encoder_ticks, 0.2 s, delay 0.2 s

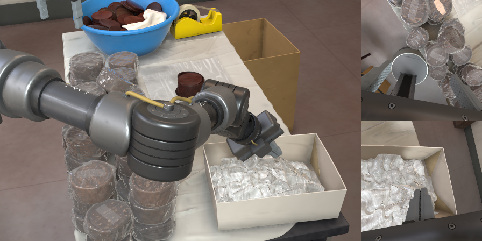R joints 112 94 -129 106 -36 -28 -135, 472 -657 869, 61 -27 -74, 49 -61 63, 1. L joints 144 -14 -130 94 -29 48 -154, 454 -57 1079, 0 0 -100, 0 -100 0, 110. Torso joints 686. Camera -423 -1016 1617, 68 47 -57, 54 -84 -4
3318,3115,583,3256,1639,1730,511,1,3687,1889,570,3122,1718,2594,300,110,686

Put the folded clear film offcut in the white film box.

3295,3106,575,3261,1614,1776,567,0,3686,1889,569,3122,1718,2593,300,110,686
